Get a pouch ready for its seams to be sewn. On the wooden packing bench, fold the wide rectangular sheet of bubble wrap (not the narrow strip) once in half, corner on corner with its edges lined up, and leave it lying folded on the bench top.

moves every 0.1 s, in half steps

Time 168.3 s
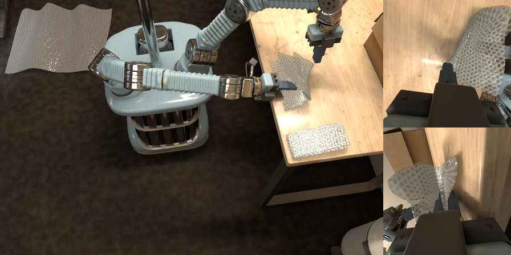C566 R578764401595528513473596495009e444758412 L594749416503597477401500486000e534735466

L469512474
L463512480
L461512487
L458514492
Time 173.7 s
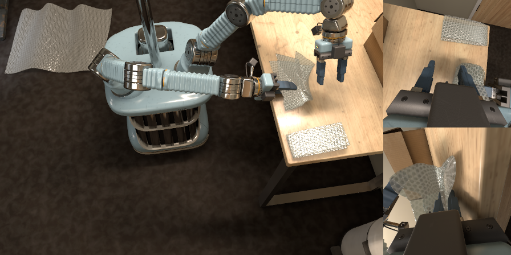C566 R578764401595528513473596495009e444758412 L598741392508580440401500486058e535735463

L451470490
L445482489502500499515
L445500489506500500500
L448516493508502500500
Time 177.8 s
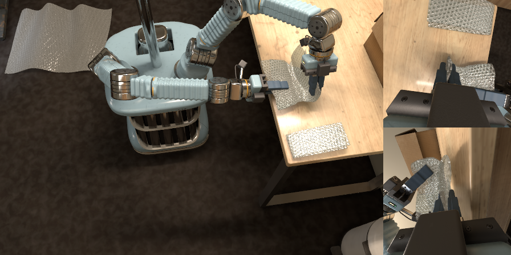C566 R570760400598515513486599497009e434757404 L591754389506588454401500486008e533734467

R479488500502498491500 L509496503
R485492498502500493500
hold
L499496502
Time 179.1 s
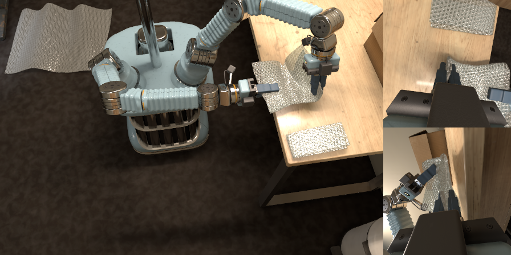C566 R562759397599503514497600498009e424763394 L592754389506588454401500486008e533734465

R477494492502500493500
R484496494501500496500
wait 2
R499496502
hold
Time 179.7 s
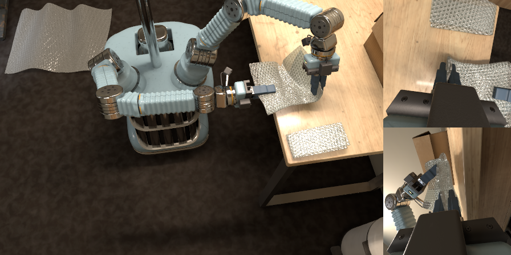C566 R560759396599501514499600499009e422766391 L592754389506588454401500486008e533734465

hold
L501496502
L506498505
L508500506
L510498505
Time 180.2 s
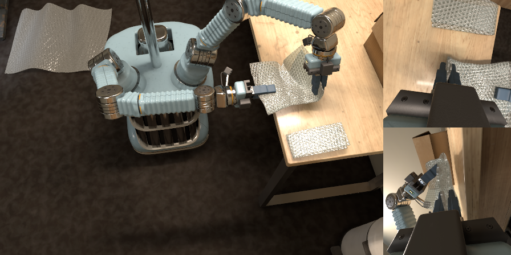C566 R560759396599501514499600499009e422766391 L593755390506588454401500486008e533734465

L510498505
L510498505
L508500506
L508500506
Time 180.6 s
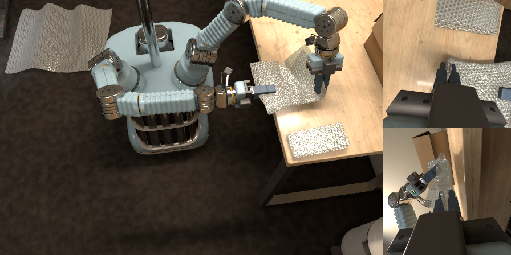C566 R560759396599501514499600499009e422766391 L595755390506588454401500486008e534735464

L511500507
L511498507
L510498505
L510498505
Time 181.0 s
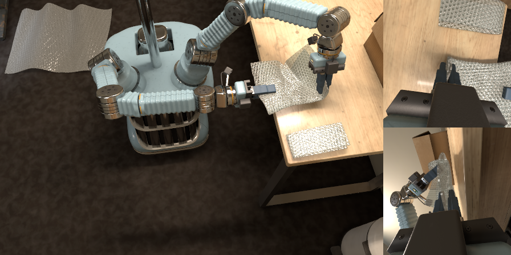C566 R560759396599501514499600499009e422766391 L597756391506588454401500487008e534735463

L511498507
L510498505
L510500505
L512500505
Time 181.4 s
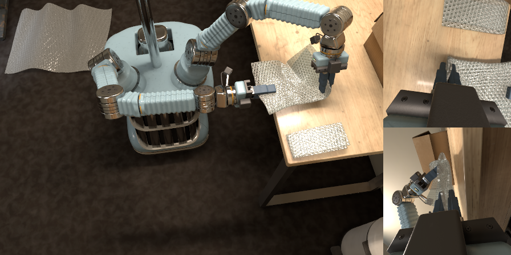C566 R560759396599501514499600499009e422766391 L599756392506588454401500486008e535736461

L512498507
R498496501 L496496501500500500500
hold
L492494500499500498500
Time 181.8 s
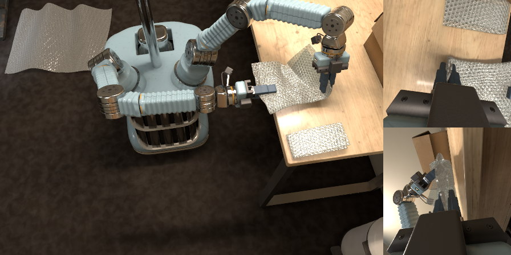C566 R560759396599501514499600499009e422766391 L600756392505588454401499486008e535736461

hold
hold
L498496501
R499498502500500500500
R510500505499500504500 L496492499499500498500
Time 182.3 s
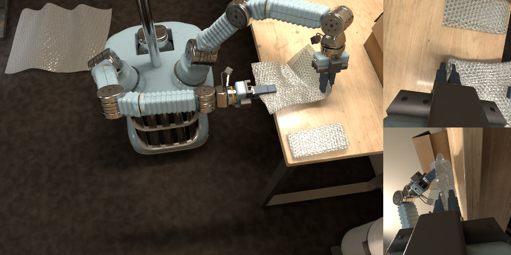C566 R560759396599501514499600499009e422766391 L600756392506588454401499486008e535736461

R519502509498500509500 L496486499
R526502509497500511500 L494484500498500499500
R528502508497500511500 L492486500
R528504508499502511500 L492486500498500499500
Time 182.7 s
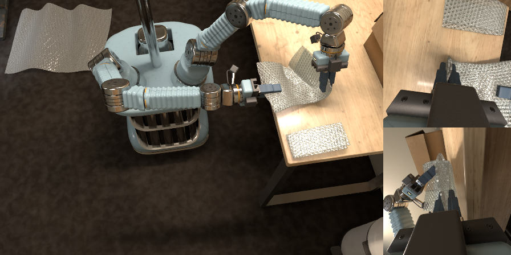C566 R565760397599508514492600498009e427762396 L599754392507588453401500486008e535735462

R528502510500502513500 L492484500
R526504511498500513500 L492482500498502499500
R524502510497500511500 L492482500
R521506508499500511500 L492478500498500499500
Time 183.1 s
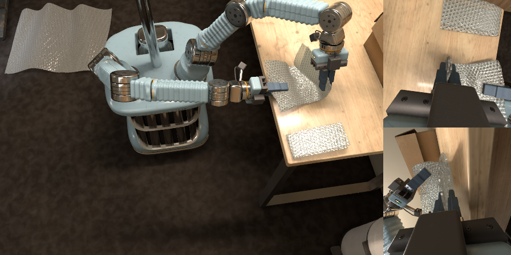C566 R571761399598516514484599497009e434758403 L598752392507587452401501487008e535735462

R521506506499502511500 L492476500
R521506506497502511500 L492474500496500499500
R519506509497500511500 L491476498
R519506509498500513500 L491476498
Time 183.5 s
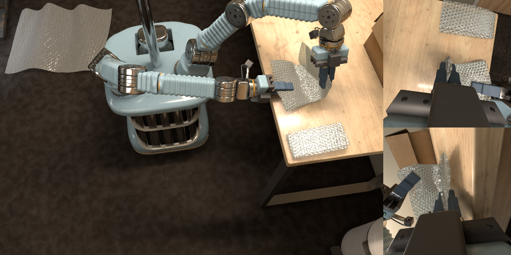C566 R575763400596523513477597496009e440757409 L597747392508586450401501487008e535735461

R517504507499500511500 L491476498498500501500
R510500505
R503500503499500502500 L497492503
hold
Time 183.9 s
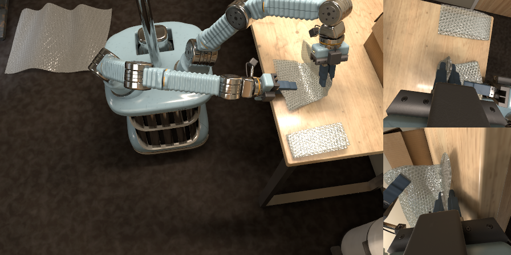C566 R578764401595528513472596495009e445758412 L596745391507586449401500487008e535736460

hold
hold
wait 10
L494496502500500500540
L490496501500500500540
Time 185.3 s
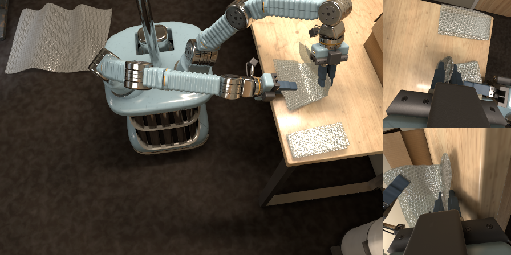C566 R578764401595528513472596495009e445758412 L596745391507586449401500486022e535736460

L485496500499500498540
L484496501499500498540
L487496500500500500540
L494496500500500500536
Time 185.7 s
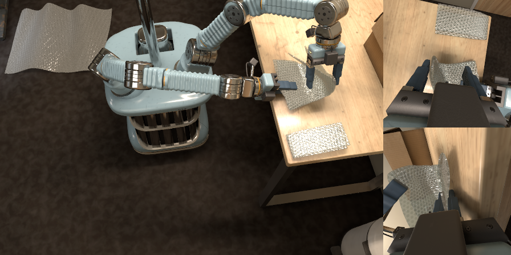C566 R578764401595528513472596495009e445758412 L594745391508586449401501486079e534735462

hold
hold
hold
hold
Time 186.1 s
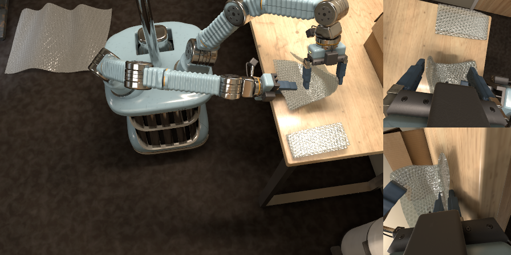C566 R578764401595528513472596495009e445758412 L594745391508586449401501486094e534735462

hold
L497494503498500501500
L498484507496500499500
L497470511491500498495
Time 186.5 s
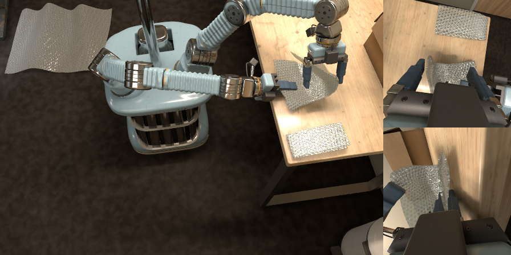C566 R578764401595528513472596495009e445758412 L594743392508585448401501486091e534735463

L501454516487500498500
L504446522483500499486
L512446528480500497500
L519450530480500497475
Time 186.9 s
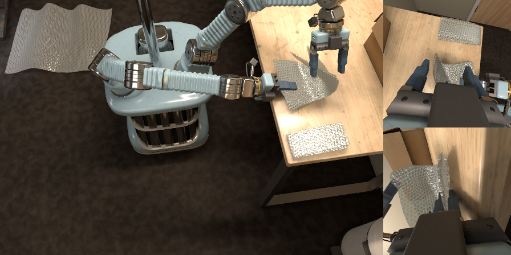C566 R578764401595528513472596495009e445758412 L595735395509579440401500486075e535735465

L532462530482500497500
L542478527487500498466
L547496524489500499500
L547510519493500498475
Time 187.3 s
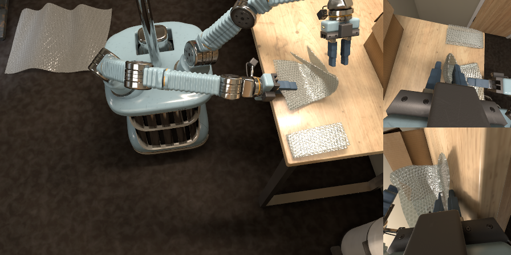C566 R578764401595528513472596495009e445758412 L603731400510573432401501486027e539737463

L546524513
L539536505500500500494
L530544497504500501500
L522550491507500502495
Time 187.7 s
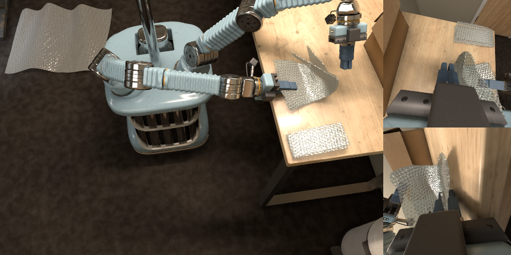C566 R578764401595528513472596495009e445758412 L612739401509573432401500487000e542739461

L513554488511500501500
L507552488511500501500
L500542487511500501500
L497530490508500500500
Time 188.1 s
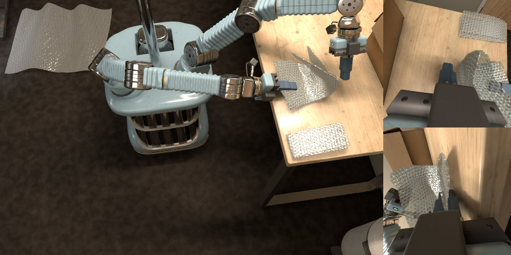C566 R578764401595528513472596495009e445758412 L614748399508577437401500487000e542739460

L496514495
L496502501502500499500
hold
hold
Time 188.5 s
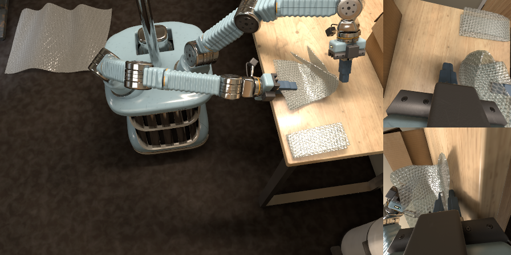C566 R578764401595528513472596495009e445758412 L614751398508579439401501487000e541739459

hold
L489488497
L479478494
L466472489502500499500
L457474488
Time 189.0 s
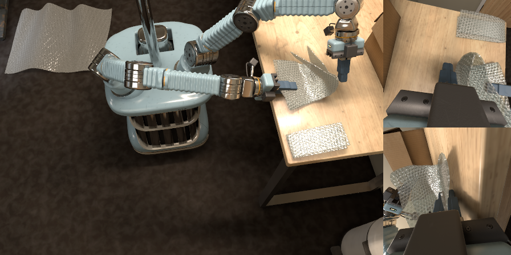C566 R578764401595528513472596495009e445758412 L611748397509579439401501487000e540738460

L450484486504500501500
L447492489506500500500
L445502489509500502500
L445506491509500502500
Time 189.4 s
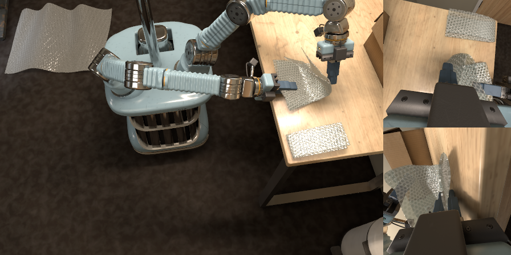C566 R578764401595528513472596495009e445758412 L601746394509581442401501487000e535735465

L445512491509500502500
L446518493509500502500
L450524494509500502500
L455530495509500502500
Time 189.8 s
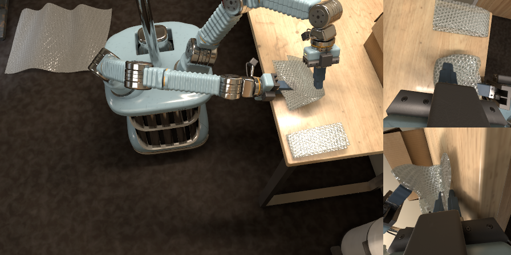C566 R578764401595528513472596495009e445758412 L591751392508585447401501486000e532733472

L461536495511500501500
L468542499511500501500
L479538498509500502500
L485528500507500502500
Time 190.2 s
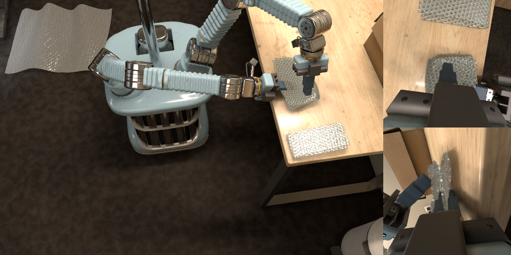C566 R578764401595528513472596495009e445758412 L585759391507588453401501486000e532733476

L492514500
hold
hold
hold
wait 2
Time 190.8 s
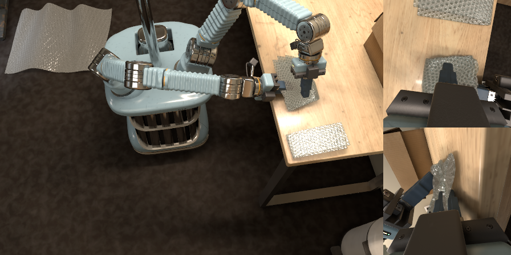C566 R578764401595528513472596495009e445758412 L584761391507589455401500486000e532733476

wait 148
L502482501498500499500
L507468504496500499500
L521452506491500498500
L531446507487500498500
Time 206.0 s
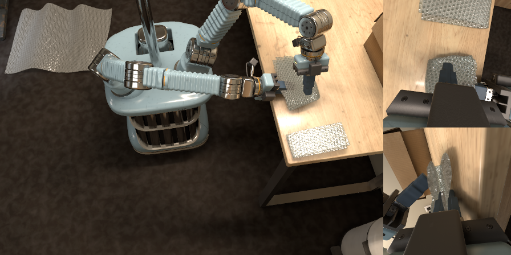C566 R578764401595528513472596495009e445758412 L586757391507588453401501486000e532733475

L547446509485500498500
L553456511487500498500
L560466511489500497500
L563476515489500497500
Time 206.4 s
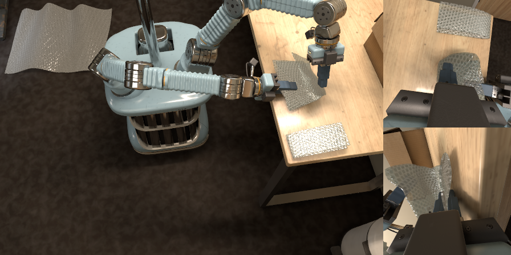C566 R578764401595528513472596495009e445758412 L597748393508583444401501487000e534734468

L566484518489500499500
L564492518489500499500
L553496517491500498500
L537496518493500498500
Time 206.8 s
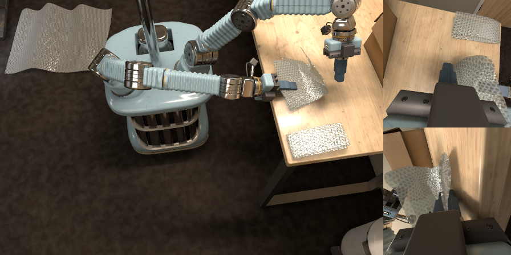C566 R578764401595528513472596495009e445758412 L608746396508579440401500487000e540738460

L519496513
L506496507
R496496501
hold
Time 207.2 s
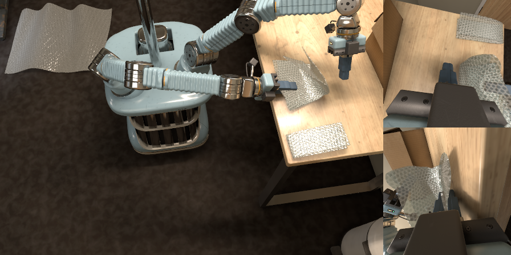C566 R578764401595528513472596495009e445758412 L612746398509578438401501487000e541739459

hold
hold
L493504496506500500500
L486512489513500502500
L478522482521500502500
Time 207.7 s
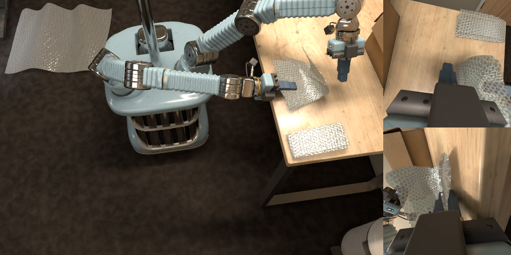C566 R578764401595528513472596495009e445758412 L611748396508581442401500487000e542740457

L473526479526500503500
L466522479526500503500
L463518480524500503500
L457514483522500504500
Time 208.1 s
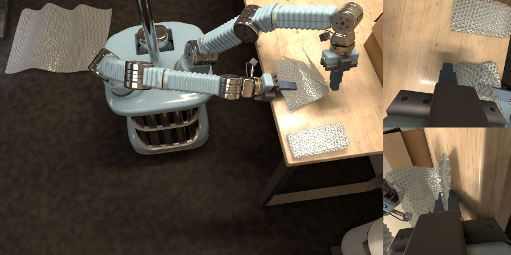C566 R578764401595528513472596495009e445758412 L606752392507589455401501487000e541741451

L454514487522500504500
L455516488520500503500e475492480
L457520490517500501500e471488488
L460528493515500502500
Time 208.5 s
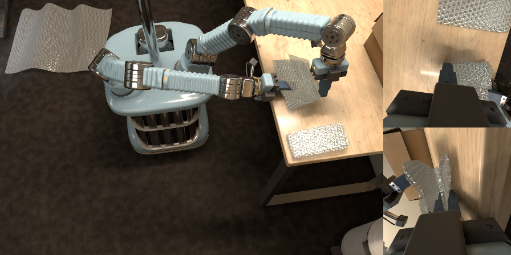C566 R578764401595528513472596495009e445757412 L596757389505595469401501487000e536739448

R499496502 L469532495515500502500
L476528497511500503500
L485518498507500502500
L492508502
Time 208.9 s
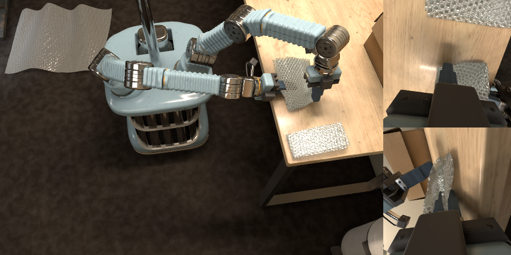C566 R578764401595528513472596495009e445758412 L593762388504597476401500487000e533738448

hold
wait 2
L498498501
L498502501
L498504501
